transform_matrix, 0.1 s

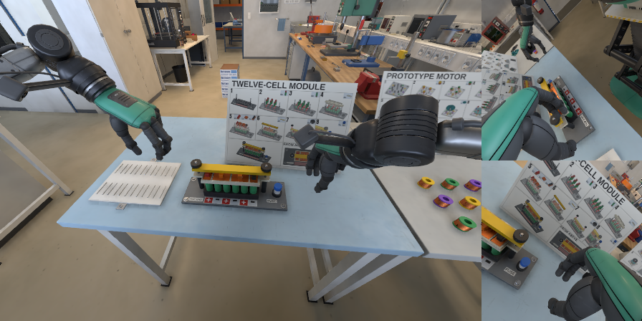R 431 -135 148, -1 3 -100, 100 2 0, 36, tips 15 21 124, 24 72 126, 6 72 125, -10 40 66, -22 39 59. L 431 256 203, 1 0 -100, 7 100 0, 44, tips 16 -18 124, 24 -76 126, 6 -76 125, -10 -40 66, -22 -39 59. Base. Head 6 35. Camera 142 9 451, 74 8 -67, 10 -99 -1
right matrix: -0.021 1.000 -0.005 0.431 0.999 0.022 0.027 -0.135 0.027 -0.004 -1.000 0.148; gripper: 0.036; thumb: 0.015 0.021 0.124; index: 0.024 0.072 0.126; middle: 0.006 0.072 0.125; ring: -0.010 0.040 0.066; little: -0.022 0.039 0.059
left matrix: -0.997 0.074 0.011 0.431 0.074 0.997 0.003 0.256 -0.011 0.003 -1.000 0.203; gripper: 0.044; thumb: 0.016 -0.018 0.124; index: 0.024 -0.076 0.126; middle: 0.006 -0.076 0.125; ring: -0.010 -0.040 0.066; little: -0.022 -0.039 0.059
base: 0.000 0.000 0.000
head: 0.102 0.604

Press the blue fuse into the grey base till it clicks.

right matrix: -0.023 1.000 -0.010 0.425 0.999 0.023 0.022 -0.143 0.023 -0.010 -1.000 0.154; ring: -0.010 0.040 0.065; little: -0.021 0.039 0.059
left matrix: -0.997 0.074 0.007 0.432 0.074 0.997 0.004 0.256 -0.006 0.005 -1.000 0.203; thumb: 0.015 -0.018 0.124; index: 0.024 -0.077 0.126; little: -0.021 -0.040 0.059
head: 0.103 0.602
